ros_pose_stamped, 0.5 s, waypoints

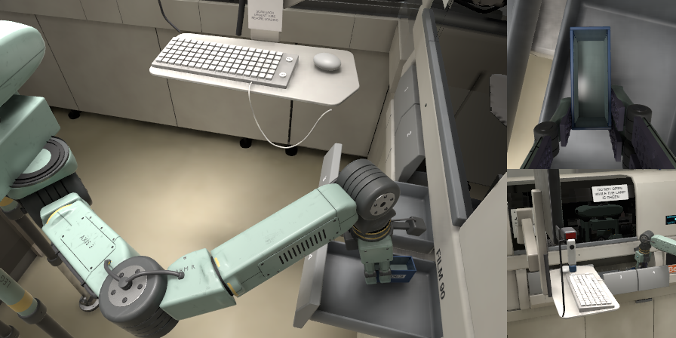R 887 -17 927, 27 4 -96, 14 -99 -1, 32. Camera 718 -386 1568, -13 67 -73, 99 17 -2
pose: {position: {x: 0.8869, y: -0.0167, z: 0.9272}, orientation: {x: -0.988, y: -0.071, z: -0.137, w: 0.013}}
gripper: {position: 0.0317}

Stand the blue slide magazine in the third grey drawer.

pose: {position: {x: 0.8891, y: 0.0390, z: 0.9827}, orientation: {x: -0.990, y: -0.039, z: -0.136, w: 0.005}}
gripper: {position: 0.0269}
